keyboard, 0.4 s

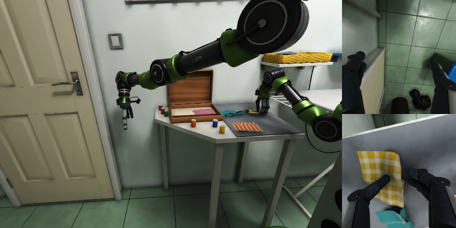R 538 388 927, 0 100 0, -5 0 -100, 34, tips 0 -26 146, 12 25 147, -12 25 147. L -259 382 827, 0 100 0, 7 0 -100, 126, tips 0 75 145, 12 -74 147, -12 -74 147. Base. Camera 1200, -1 39 92, 100 4 0

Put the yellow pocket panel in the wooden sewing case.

R> x14 thumb 0 9 0 index 0 -7 0 middle 0 -7 0
